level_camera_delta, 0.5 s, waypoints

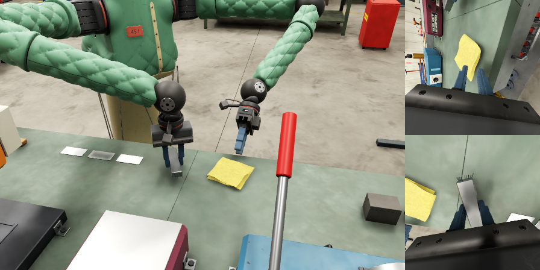R -93 589 780, 0 100 0, -98 0 -21, 30. L 105 600 856, -28 57 -77, 19 82 54, 23. Camera 636, -1 54 84, 100 2 0

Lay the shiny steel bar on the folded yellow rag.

R500499500500500500470 L512480504500500500500
